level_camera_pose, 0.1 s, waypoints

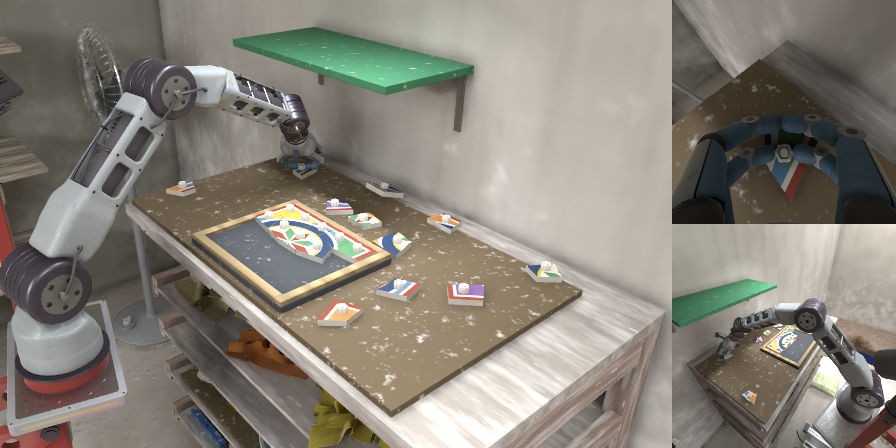R -91 670 1647, 7 75 66, 99 0 -10, 0, tips 18 -9 131, 18 5 131, -18 17 130, -18 -18 130. Base. Camera 712, 0 47 88, 100 0 0
R477668662507575566599500490000t500500500i500500500m500500500r500500500 B500500500

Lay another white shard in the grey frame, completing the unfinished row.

Rt500502500i500499500
